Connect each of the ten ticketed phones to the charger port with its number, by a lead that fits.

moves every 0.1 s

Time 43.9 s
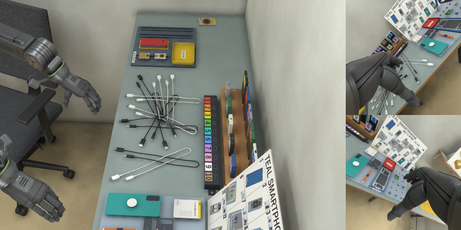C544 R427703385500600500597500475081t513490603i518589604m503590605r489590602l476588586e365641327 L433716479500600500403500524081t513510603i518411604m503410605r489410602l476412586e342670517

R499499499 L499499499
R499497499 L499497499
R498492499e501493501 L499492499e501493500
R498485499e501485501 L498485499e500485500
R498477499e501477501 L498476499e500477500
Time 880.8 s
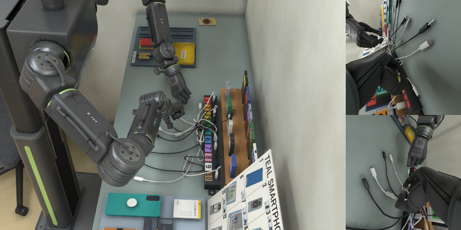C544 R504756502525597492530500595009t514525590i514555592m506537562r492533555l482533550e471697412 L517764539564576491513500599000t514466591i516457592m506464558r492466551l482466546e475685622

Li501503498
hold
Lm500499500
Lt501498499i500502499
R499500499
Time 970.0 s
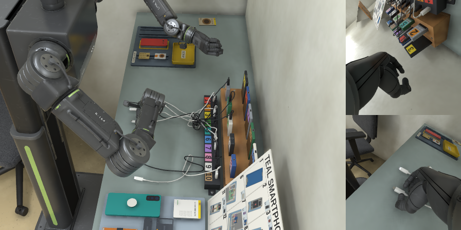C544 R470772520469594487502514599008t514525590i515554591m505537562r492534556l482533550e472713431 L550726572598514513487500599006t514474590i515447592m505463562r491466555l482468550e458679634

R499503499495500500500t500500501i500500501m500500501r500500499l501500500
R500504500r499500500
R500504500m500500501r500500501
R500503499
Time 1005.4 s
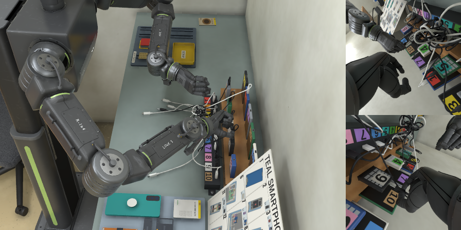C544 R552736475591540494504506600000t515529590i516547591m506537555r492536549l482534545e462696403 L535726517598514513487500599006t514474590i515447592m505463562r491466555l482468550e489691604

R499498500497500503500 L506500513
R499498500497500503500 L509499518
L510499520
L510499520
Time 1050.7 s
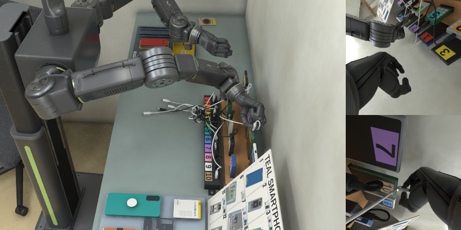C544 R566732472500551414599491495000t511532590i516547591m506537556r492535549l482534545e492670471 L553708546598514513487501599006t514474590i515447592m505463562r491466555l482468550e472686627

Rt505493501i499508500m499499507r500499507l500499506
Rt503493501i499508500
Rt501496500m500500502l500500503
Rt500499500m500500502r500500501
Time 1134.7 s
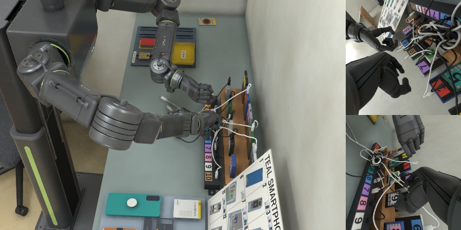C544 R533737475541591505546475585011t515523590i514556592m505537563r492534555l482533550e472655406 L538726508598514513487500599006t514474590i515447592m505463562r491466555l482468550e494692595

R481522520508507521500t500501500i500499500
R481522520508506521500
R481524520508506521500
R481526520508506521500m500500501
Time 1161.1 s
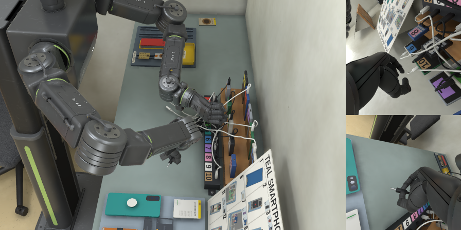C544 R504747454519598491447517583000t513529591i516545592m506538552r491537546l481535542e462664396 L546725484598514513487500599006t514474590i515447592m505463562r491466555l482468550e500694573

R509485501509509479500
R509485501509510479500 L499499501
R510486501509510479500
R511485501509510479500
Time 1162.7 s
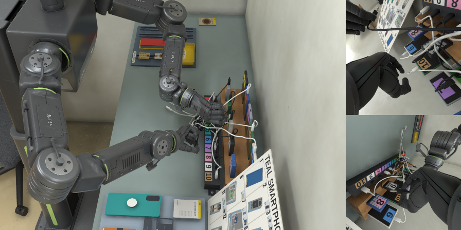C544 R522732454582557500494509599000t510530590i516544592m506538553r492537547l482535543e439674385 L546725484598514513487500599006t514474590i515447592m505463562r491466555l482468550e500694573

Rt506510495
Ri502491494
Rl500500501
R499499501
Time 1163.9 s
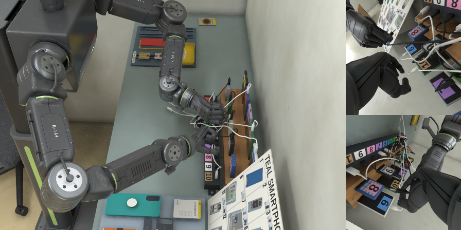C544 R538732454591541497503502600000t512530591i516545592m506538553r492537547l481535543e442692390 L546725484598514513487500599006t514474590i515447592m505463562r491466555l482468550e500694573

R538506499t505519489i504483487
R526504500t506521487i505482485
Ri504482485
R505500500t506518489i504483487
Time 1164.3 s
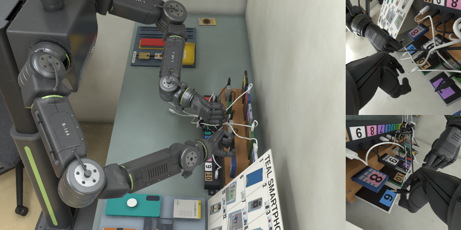C544 R550734454593538496504500600000t510530590i516544592m506538553r492537547l481535543e450692394 L546726484598514513487500599006t514474590i515447592m505463562r491466555l482468550e500694573

Rt506514493i503487492m500500499r500500499l500500499
Rt506510496i502491495
hold
hold
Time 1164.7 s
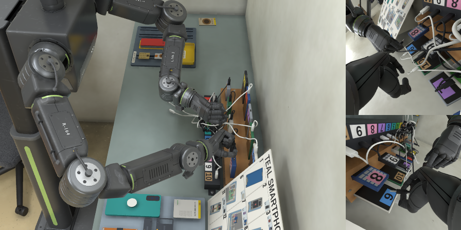C544 R551734453593538496504500600000t511530591i516545592m506538552r492536546l481535542e451692394 L545725484598514513487500599006t514474590i515447592m505463562r491466555l482468550e500694573

Rt505511495i502490494
R498499502
R498499503 L499499502
hold
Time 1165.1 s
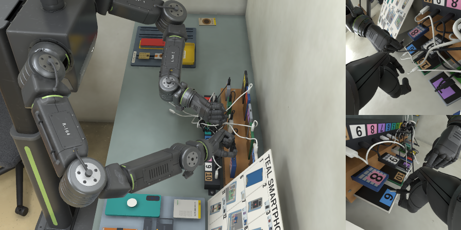C544 R551734454593538496504500600000t511530591i516545592m506538552r492536546l481535542e450692394 L546725484598514513487500599006t514474590i515447592m505463562r491466555l482468550e500694573

hold
hold
hold
hold
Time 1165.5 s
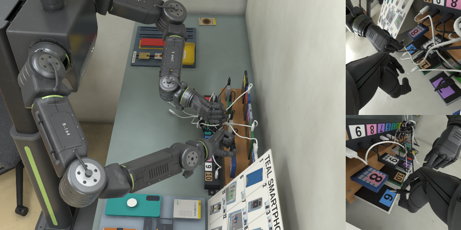C544 R551734454593538496504500600000t511530591i516545592m506538552r492536546l481535542e450693394 L546725485598514513487500599006t514474590i515447592m505463562r491466555l482468550e500694573

hold
hold
hold
R499500502501500500500
R500500502502500500500
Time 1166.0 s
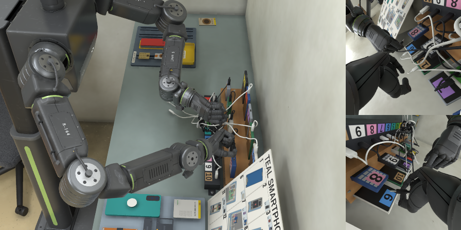C544 R551734454593538496504500600000t511530591i516545592m506538552r492536546l481535542e450693394 L546725485598514513487500599006t514474590i515447592m505463562r491466555l482468550e500694573

R500501503505500500500
R500502503506500501500
R500503504508500501500
R500503504509500500500
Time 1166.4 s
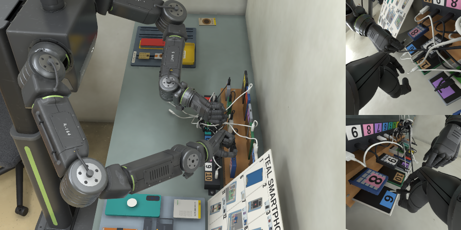C544 R551735454592538498504495600000t511530591i516545592m506538552r492536546l481535542e451693395 L546725485598514513487500599006t514474590i515447592m505463562r491466555l482468550e500694573

R500503504510500500500
R500502502509501500500
R500501501507500500500
R499501501506500500500
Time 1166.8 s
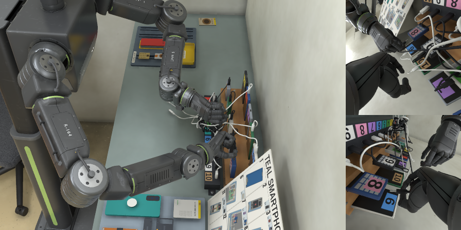C544 R552736455592539502505483598000t511530591i516545592m506538552r492536546l481535542e451695396 L546725485598514513487500599006t514474590i515447592m505463562r491466555l482468550e500694573

R499501500506500500500
R499500500506500500500
R499500499508500500500
R499500499509500501500
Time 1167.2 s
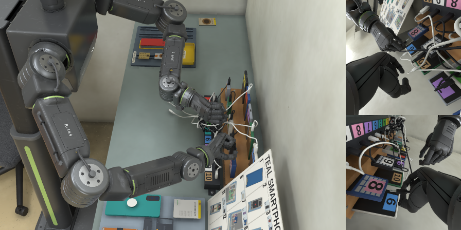C544 R552736455592539505505476597000t511530591i516545592m506538552r492536546l481535542e451695396 L546725485598514513487500599006t514474590i515447592m505463562r491466555l482468550e500694573

R499500498509500501500
R499500499508500500500
R499500499506500500500
R499500500504500500500
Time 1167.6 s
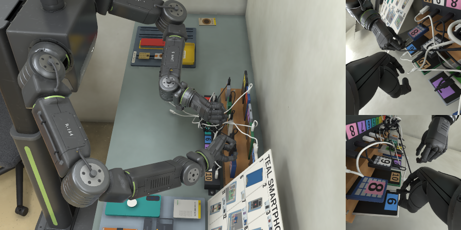C544 R552737454592538509505467594000t511530591i516545592m506538552r492536546l481535542e451695396 L546725485598514513487500599006t514474590i515447592m505463562r491466555l482468550e500694573

hold
R499499501501500500500
hold
hold
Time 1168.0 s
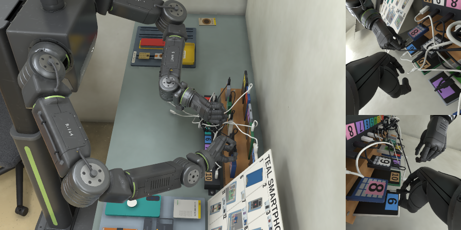C544 R552737454592539509505465594000t511530591i516545592m506538552r492536546l481535542e452695396 L546725485598514513487500599006t514474590i515447592m505463562r491466555l482468550e500694573

R500500501500500502500
R500502501501500503500
R500502501501500503500
R499503501
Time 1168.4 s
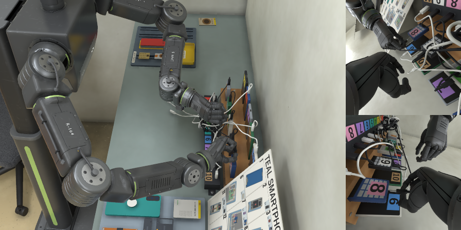C544 R552737454591541510506465593000t511530591i516545592m506538552r492536546l481535542e452694396 L546725485598514513487500599006t514474590i515447592m505463562r491466555l482468550e500694573

R499502501
R499502501
R499502501
R499502501
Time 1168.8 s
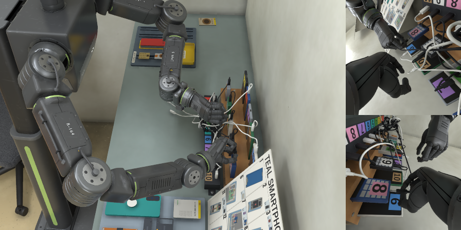C544 R552739454591541510506465593000t511530591i516545592m506538552r492536546l481535542e453694396 L546725485598514513487500599006t514474590i515447592m505463562r491466555l482468550e500694573

R499502501
hold
R499502501
R499502501
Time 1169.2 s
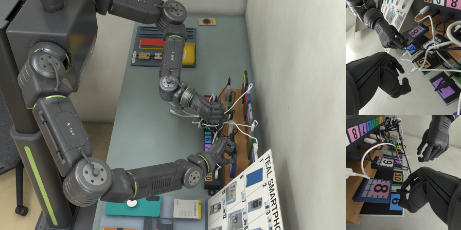C544 R552739454591541510506465593000t511530591i516545592m506538552r492536546l481535542e453695396 L546725485598514513487500599006t514474590i515447592m505463562r491466555l482468550e500694573

hold
R499501501t505512494i502489493m500500501l501500501
Rt505514492i502487491
Rt506515491i503486490
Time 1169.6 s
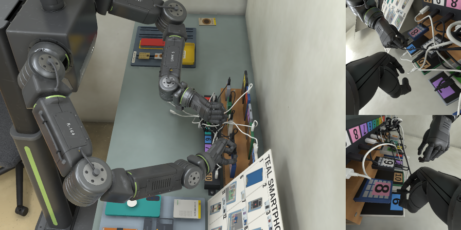C544 R552740454591541510506465593000t510530590i516544592m506538552r492536546l482535543e453695397 L546725485598514513487500599006t514474590i515447592m505463562r491466555l482468550e500694573

Rt507517490i504484488
Rt507519489i504483487
Rt509526481i506477479r500500501
Rt509527479i506476476
R500500501i507476476
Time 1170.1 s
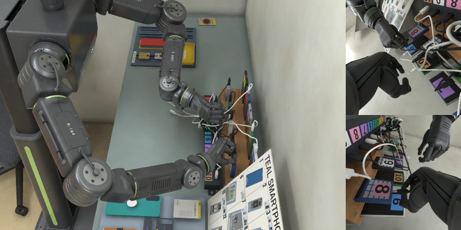C544 R552740454591541510506465593000t509532589i516544592m506538553r492536547l482535543e453695397 L546725485598514513487500599006t514474590i515447592m505463562r491466555l482468550e500694573

R500501500t509523483i505478480r500500499l500500499
R500502500t509519488i504481485m500500499
R499503499
R499504498t510521485i505479482
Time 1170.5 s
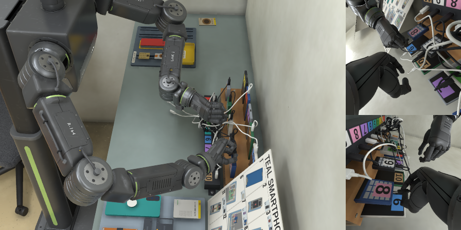C544 R552740455591541510506464593000t508533589i516544592m506538552r492536546l482535542e453695397 L545725485598514513487500599006t514474590i515447592m505463562r491466555l482468550e500694573

R499505498t511523483i506477479
R499506497t511525480i506476476m500500501
R500506497
R500506497i506475476
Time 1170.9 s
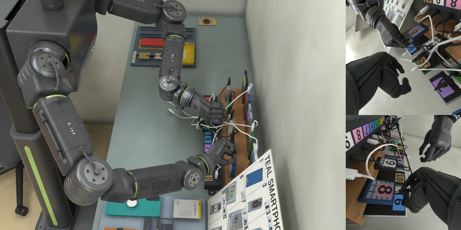C544 R552741454591541510506464593000t506534587i516544591m506538552r492536546l482535542e453696397 L545725485598514513487500599006t514474590i515447592m505463562r491466555l482468550e500694573

R500506497t513523483l500500501
R499506497
R499507496
R499507496
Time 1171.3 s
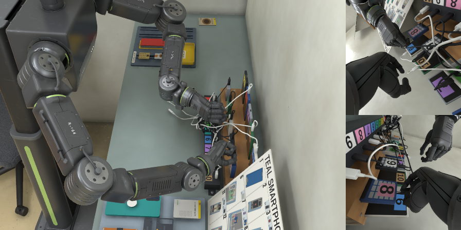C544 R552742454591541510506464593000t505537586i516545592m506538553r492536546l481535543e453696397 L545725485598514513487500599006t514474590i515447592m505463562r491466555l482468550e500694573

R499508496
hold
hold
hold
R500506497500500501500t513517489i505476479
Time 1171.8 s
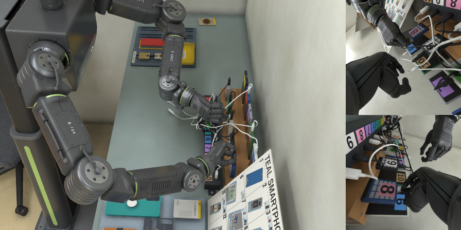C544 R552742454591541510506464593000t504538586i516546592m506538553r492536546l481535543e454696398 L545725485598514513487500599006t514474590i515447592m505463562r491466555l482468550e500694573

R499504498502500501500t513514493i505479484m500500499l500500499
R499502499503500500500t512510496i504482487
R499500499504500500500t511508497i503484489
R499498500504500500500t511508497i503485490l501500500
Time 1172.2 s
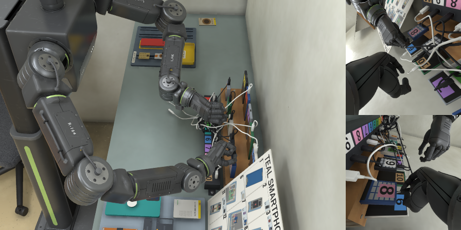C544 R552742454591541512506461592000t505536587i516545593m506538552r492536546l481535542e453696398 L545725485598514513487500599006t514474590i515447592m505463562r491466555l482468550e500694573

R499497501505500500500t511507497i503486491
Rt510507498i502487492
hold
Rt509507498i502488492
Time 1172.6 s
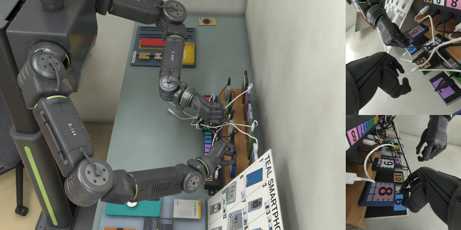C544 R552741454591540513506457590000t506534588i517545593m506538552r492536546l482535542e453696397 L546725485598514513487500599006t514474590i515447592m505463562r491466555l482468550e500694573

Ri502489492
hold
Rt509507498i502489493
hold
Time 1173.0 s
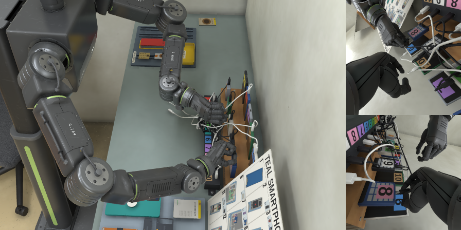C544 R552741454591540513506457590000t506533588i516545593m506538552r492536546l482535542e453696398 L546725485598514513487500599006t514474590i515447592m505463562r491466555l482468550e500694573

hold
R499499500502500500500t509508497i503488492
R500499500505500501500t509509497
R500500500507500501500
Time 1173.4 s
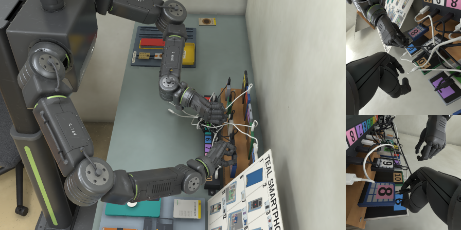C544 R552741454590540514506454589000t507533588i516545593m506538552r492536546l482535542e453696398 L546725485598514513487500599006t514474590i515447592m505463562r491466555l482468550e500694573

R500500500507500501500
R499500499507500501500t509506499i502491494
R499500499507500502500t509507498i502490493
R499499499507500502500t509508497i503489492
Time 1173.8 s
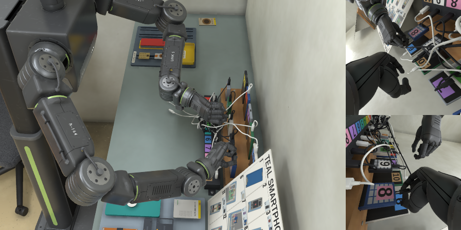C544 R552741454590540517507448585000t507533589i516545593m506538552r492536546l482535542e454697398 L546725485598514513487500599006t514474590i515447592m505463562r491466555l482468550e500694573

R500500499507500502500t508509496i502488491
hold
R500501499
R499502500i502488492
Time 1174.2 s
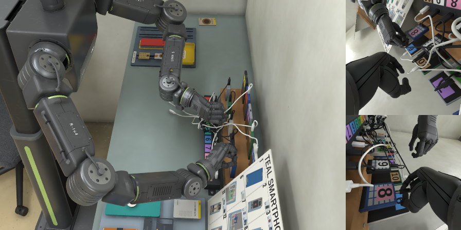C544 R552741454589541520508443582000t507533588i517545593m506538552r492536546l482535542e454697398 L546725485598514513487500599006t514474590i515447592m505463562r491466555l482468550e500694573

hold
hold
R500503500
hold
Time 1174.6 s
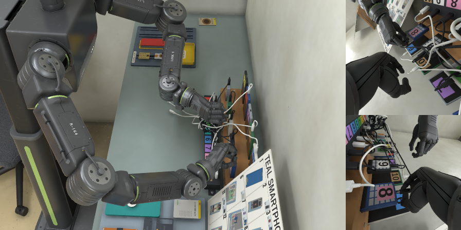C544 R552741454589541520508443582000t507533588i516545593m506538552r492536546l482535542e454697398 L545725485598514513487500599006t514474590i515447592m505463562r491466555l482468550e500694573

R500503500
R499501501
hold
hold
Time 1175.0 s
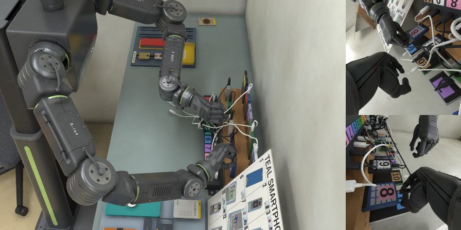C544 R552742454589541520508443582000t507533588i516545593m506538552r492536546l482535542e454697399 L545725485598514513487500599006t514474590i515447592m505463562r491466555l482468550e500694573

hold
hold
hold
R499502500t509511496i503486491m500500501r499500501
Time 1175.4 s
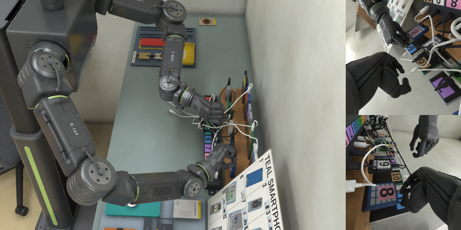C544 R552742454589541520508443582000t507533588i516545593m506538552r492536546l482535542e454697399 L546725485598514513487500599006t514474590i515447592m505463562r491466555l482468550e500694573

R499503500498500500500t509515493i504483487
R499504500
R500504500497500500500
R500504500497500500500i504482486
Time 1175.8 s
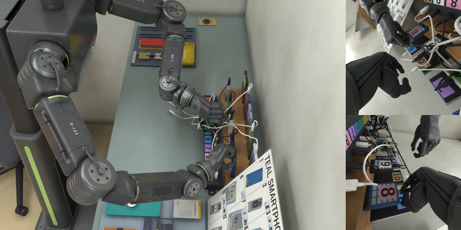C544 R552743454589541519508445583000t507534588i516545593m506538553r491536547l482535542e454697399 L545725485598514513487500599006t514474590i515447592m505463562r491466555l482468550e500694573

R500505500497500500500t510514493
R499504499497500500500
R499504499
hold
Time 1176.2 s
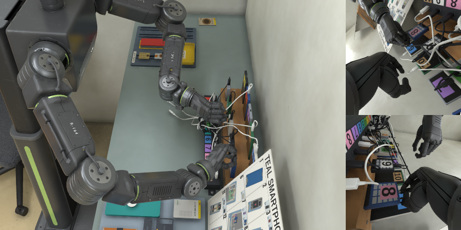C544 R552743454589542518508447584000t507534588i516545593m506538553r491536547l482535542e455697399 L545725485598514513487500599006t514474590i515447592m505463562r491466555l482468550e500694573

hold
R499501500
R499499502i504483486
R499498502t509508496i502488490m500499502r500499501l500499501
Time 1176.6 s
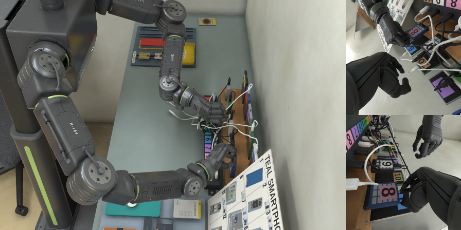C544 R552743454589542518508447585000t507534588i516545593m506538553r491536547l482535542e454697399 L545725485598514513487500599006t514474590i515447592m505463562r491466555l482468550e500694573

Rt507499500i500500496m500498506r500499503l501499503
Rt508492503i499508499m499500506r500499504l501498506
Rt508491503i498509499m499500507r500498507l500499504
Rt507492502i499508499m500500506l500499502
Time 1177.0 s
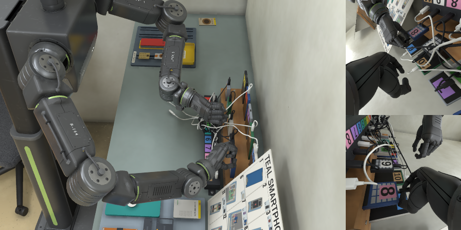C544 R552742454589542518508447585003t511529590i515551592m505537559r491535552l482533547e454697398 L546725484598514513487500599006t514474590i515447592m505463562r491466555l482468550e500694573

Rt506493502i499505500m500499505l500500501
Rt506494501i500501500m500500504l500500501
R499501502499501500500t506495501m500501503
R499499502494501497500t507496501i500498500l500500501
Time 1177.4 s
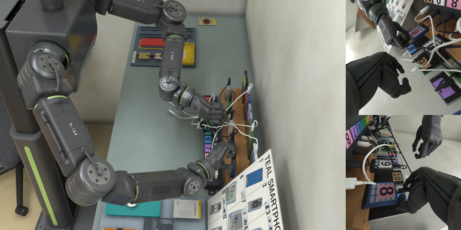C544 R552742454589542517508448585009t513524590i515555591m505536563r491533555l482533548e454697398 L545725484598514513487500599006t514474590i515447592m505463562r491466555l482468550e500694573

R498497502488501495500l501500501
R498495503484501492500
R498493503481502491500t506498501m500501501l501500501
R498491503481502491500t503499501
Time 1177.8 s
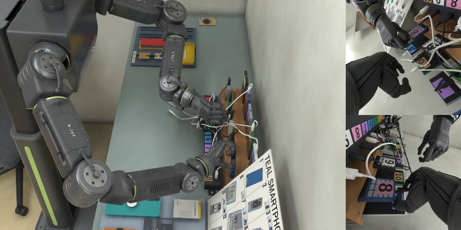C544 R552741454592538510506461592011t518522591i515554591m505536564r491533555l482533549e452697397 L546726485598514513487500599006t514474590i515447592m505463562r491466555l482468550e500694573

R498491502480502491500t501501500m500501500
R498490501480501491500t496503499
R498492500481501491500t495503499m499501499
R498494501487501494500m500500499
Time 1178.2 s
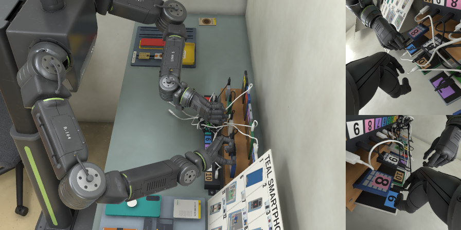C544 R551738453596528500504484599009t516524590i515554591m505537564r491533555l482533550e449699397 L546725485598514513487500599006t514474590i515447592m505463562r491466555l482468550e500694573

Rm500499499
Rm500499499
R499498501499500499500
R499498501
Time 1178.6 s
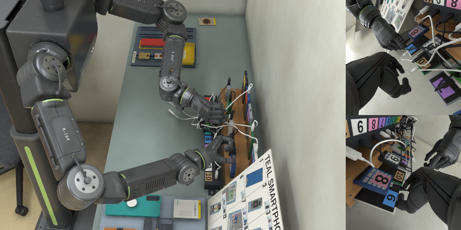C544 R551737453596526499505488599008t515525590i515553591m505536563r491533555l482533550e448700397 L546725485598514513487500599006t514474590i515447592m505463562r491466555l482468550e500694573

hold
hold
R498499504i500501501
R498498506t500502500i500498500
R498498506t500504500i501495500
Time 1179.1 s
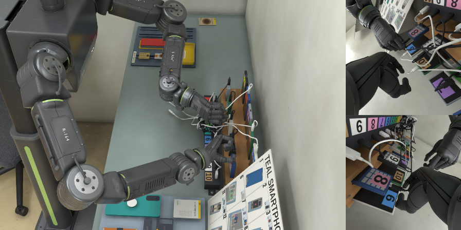C544 R551737454597526499505488599006t515526590i515552592m505536563r491533555l482533550e448701397 L546725484598514513487500599006t514474590i515447592m505463562r491466555l482468550e500694573

Rt500504500
R498499503t500503500i501495500
Rt500502500i500495500
Rt500502500i500495500
